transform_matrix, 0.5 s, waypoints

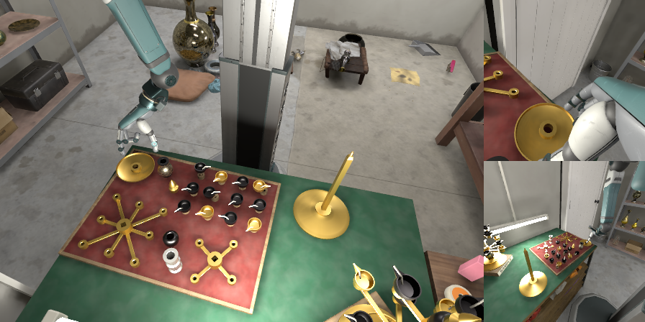R 419 -204 79, 34 22 -91, 44 -90 -5, 56, tips 15 -1 125, 15 95 126, 6 44 74. Base. Camera 844 251 700, -61 -19 -77, -33 94 3
matrix: 0.830 0.438 0.345 0.419 0.382 -0.898 0.219 -0.204 0.406 -0.050 -0.913 0.079; gripper: 0.056; thumb: 0.015 -0.001 0.125; index: 0.015 0.095 0.126; middle: 0.006 0.044 0.074
base: 0.000 0.000 0.000

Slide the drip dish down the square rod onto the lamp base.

matrix: 0.819 0.462 0.340 0.435 0.405 -0.885 0.228 -0.199 0.406 -0.049 -0.912 0.030; gripper: 0.055; index: 0.015 0.094 0.126; middle: 0.006 0.044 0.075
